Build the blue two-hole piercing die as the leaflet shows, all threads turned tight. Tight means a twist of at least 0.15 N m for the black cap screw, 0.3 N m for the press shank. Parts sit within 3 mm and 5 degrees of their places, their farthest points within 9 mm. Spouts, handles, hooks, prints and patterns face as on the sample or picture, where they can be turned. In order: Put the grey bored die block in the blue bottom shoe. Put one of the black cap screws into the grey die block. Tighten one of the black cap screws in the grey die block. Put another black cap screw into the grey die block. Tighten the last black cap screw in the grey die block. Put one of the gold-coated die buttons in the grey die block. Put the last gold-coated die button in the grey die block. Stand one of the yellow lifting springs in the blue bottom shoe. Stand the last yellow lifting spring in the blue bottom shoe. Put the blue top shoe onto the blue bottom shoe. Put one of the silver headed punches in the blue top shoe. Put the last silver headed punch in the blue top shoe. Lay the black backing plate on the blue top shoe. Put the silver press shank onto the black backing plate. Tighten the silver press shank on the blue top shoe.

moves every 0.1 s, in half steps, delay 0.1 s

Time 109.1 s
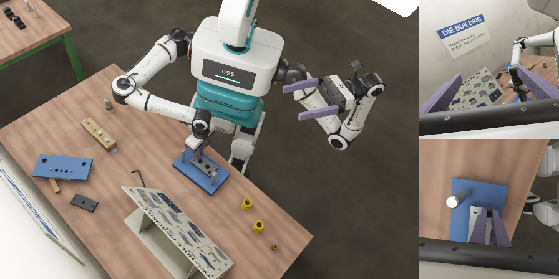C557 R507808422499600500568500574012e436730443 L576698410403515479483522596128e648762423

R500500498498600502500
R500500498498608502500e502504498
R500500498498610500500
R500500498498610500500
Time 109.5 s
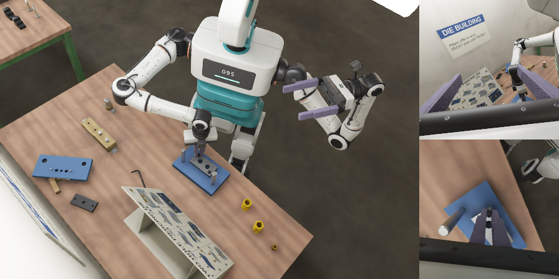C557 R507808422499600500600501507012e436731443 L576698410403515479483522596128e648762423

R500500498498610502500
R500500498498610502500
R500500498496610501500
R500500498496608499500
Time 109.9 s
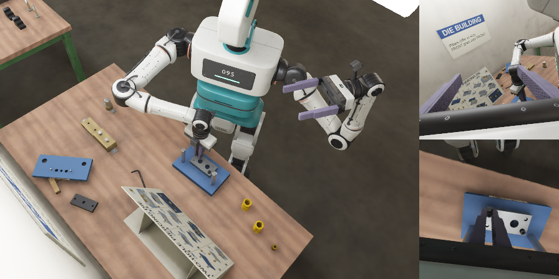C557 R507808422499600500572501430012e436734443 L576698410403515479483522596128e648762423

R500500498498608500500
R500500498498610500500
R500500498496610499500
R500500498496610499500
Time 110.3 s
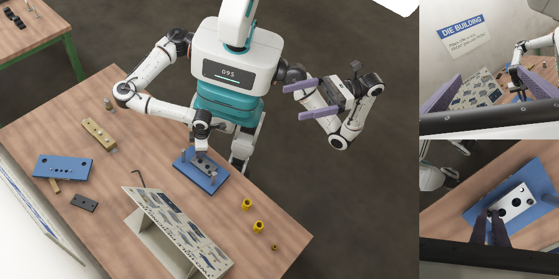C557 R507808422499600500497500400012e436737443 L576698410403515479483522596128e648762423

R500500498496610499500
R500500498496610499500e500506502
R500500498496610499500
R500500498498610500500
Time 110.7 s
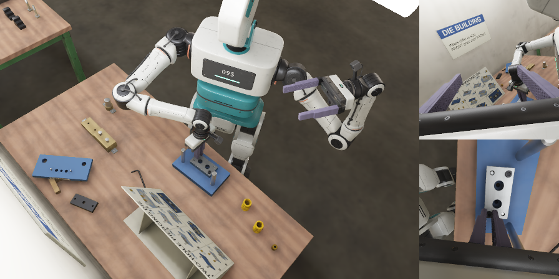C557 R507808422499600500424500435012e436740444 L576698410403515479483522596128e648762423

R500500498498610502500
R500500498498608502500
R500500498498608502500
R500500500498610502500
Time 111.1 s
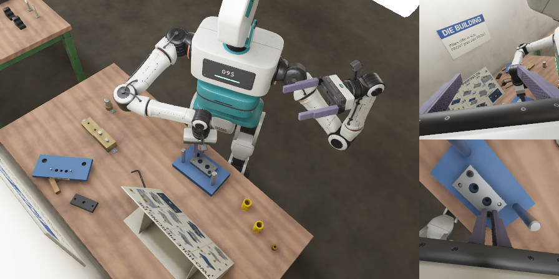C557 R507808422500600500401499512012e436743445 L576698410403515479483522596128e648762423

R500500498498610502500
R500500498498610502500
R500500498498606500500
R500500498498592500500
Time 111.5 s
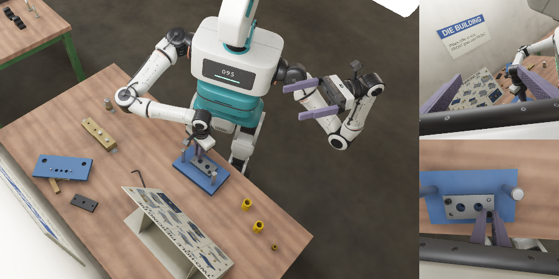C557 R507808422499600500442500582012e437748446 L576698410403515479483522596128e648762423

R500500500498572502510
R500500498498540502507
R500500498498514500500
hold
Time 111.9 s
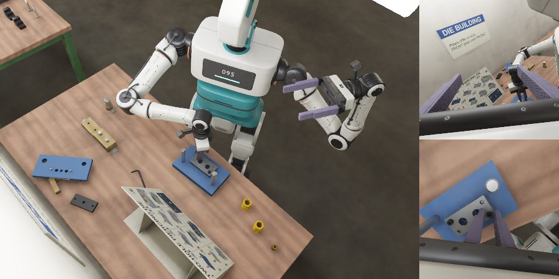C557 R507808422499600500482500598022e438751446 L576698410403515479483522596128e648762423

R500500502500494500500
R500500502500470500500
R500500500500442500500
R500500500502416500500
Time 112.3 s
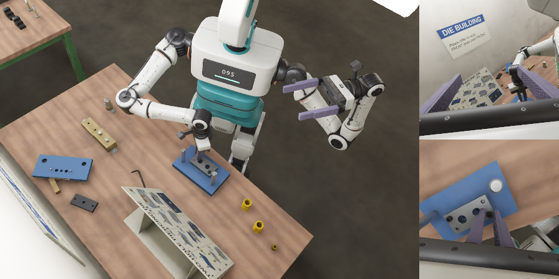C557 R507808422499600499468501595019e437750447 L576698410403515479483522596128e648762423

R500500500502400500500
R502500500500392500500
R500500502500390500500
R500500500502392500500
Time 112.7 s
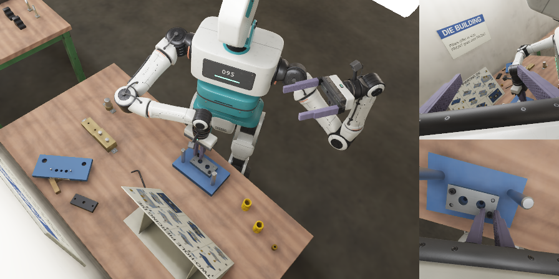C557 R507808422499600499411500546019e437747446 L576698410403515479483522596128e648762423

R500500500502392500500
R500500500500390500500
R500500500500390500500
R500500500502390500500
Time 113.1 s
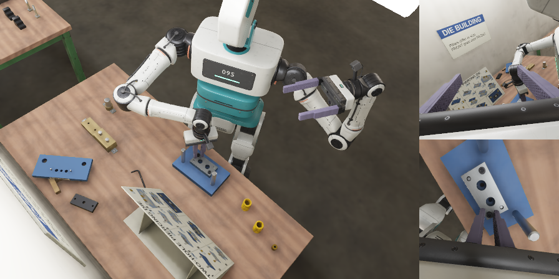C557 R507808422499600499406499466019e436743445 L576698410403515479483522596128e648762423

R500500500502390500500
R500500500502392500500e499478496
R500500500502392500500
R500500500502390500500
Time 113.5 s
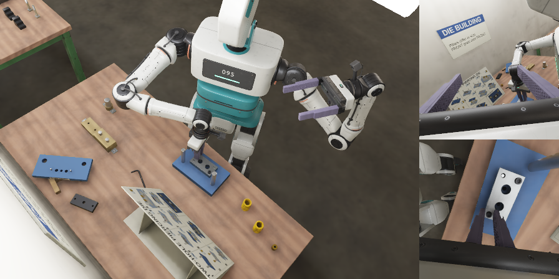C557 R507808422499600499462499408019e436739444 L576698410403515479483522596128e648762423

R500500500500390500500
R500500500500390500500
R498500500502390500500
R500500500502392500500
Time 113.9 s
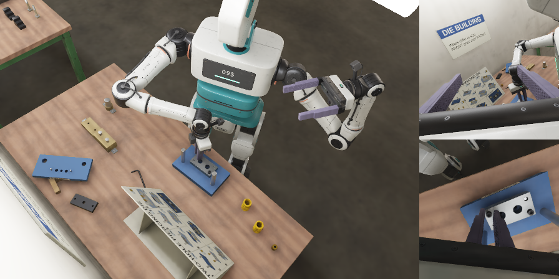C557 R507808422499600499543500410019e436736443 L576698410403515479483522596128e648762423

R500500500502392500500
R500500500502390500500
R500500500502390500500
R500500500500390500500
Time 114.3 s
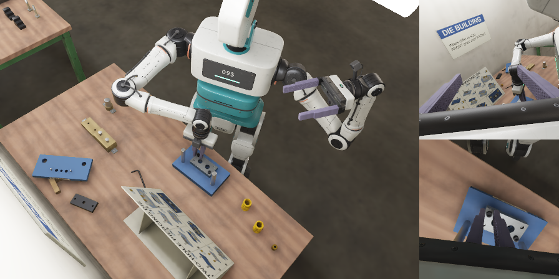C557 R507808422499600500596501470019e436733443 L576698410403515479483522596128e648762423

R500500500500390500500
R500500500502392502500
R500500500502394502500e505480495
R500500500500408500500
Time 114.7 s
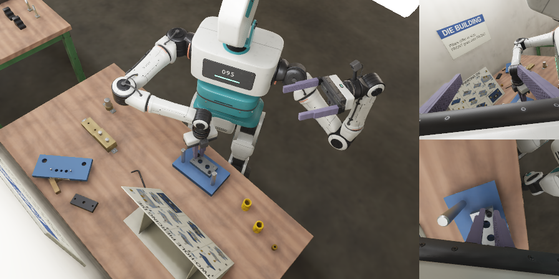C557 R507808422499600499591501541019e436731443 L576698410403515479483522596128e648762423

R500498500500428500500
R500500500500460500500
hold
R500500500500498500500
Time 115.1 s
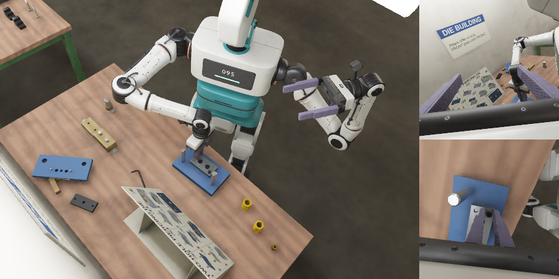C557 R507808422499600499557501582019e437729442 L576698410403515479483522596128e648762423

R500500500500500500481
hold
hold
hold
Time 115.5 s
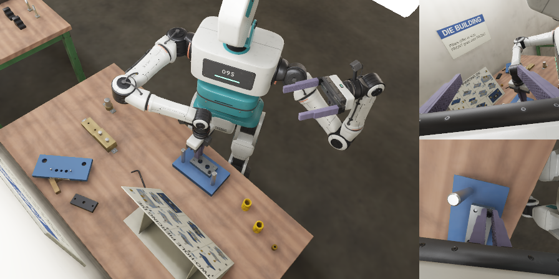C557 R507808422499600499557501582012e437729442 L576698410403515479483522596128e648762423

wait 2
R500500500500528500500
R500500500500558500500
R500500500500580500500
R500500500498596500500
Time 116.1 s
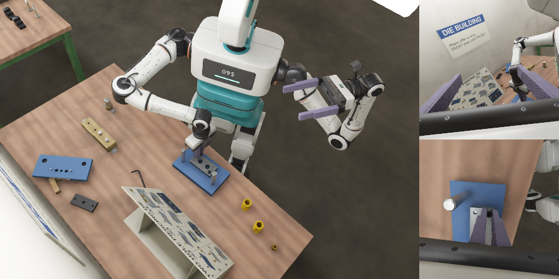C557 R507808422499600499573501568012e437729442 L576698410403515479483522596128e648762423

R500500500498604500500
R500500500498604500500
R500500500498604500500
R500500500498604500500
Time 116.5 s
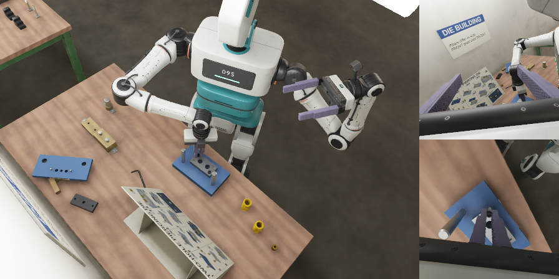C557 R507808422499600500600501500012e436732443 L576698410403515479483522596128e648762423

R500500500498604500500
R500500500498606500500
R500500500498606500500
R500500500496604499500
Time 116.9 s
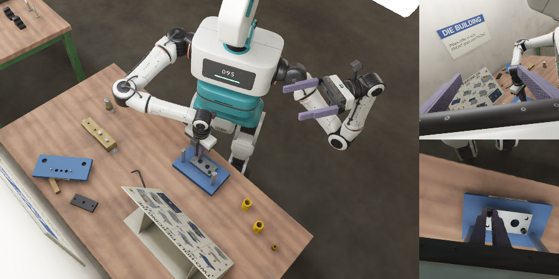C557 R507808422499600500570501428012e436734443 L576698410403515479483522596128e648762423

R500500498496604499500
R500500498496604499500e495506503
R500500498496606499500
R500500498496606499500
